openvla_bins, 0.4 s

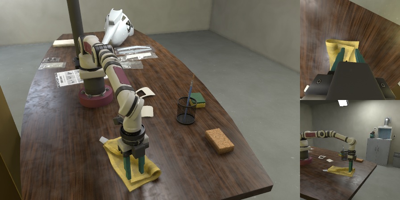R -47 224 703, 0 86 52, -86 27 -44, 33. Camera 603, 0 -86 -52

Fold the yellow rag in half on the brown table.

124 141 139 128 105 114 105
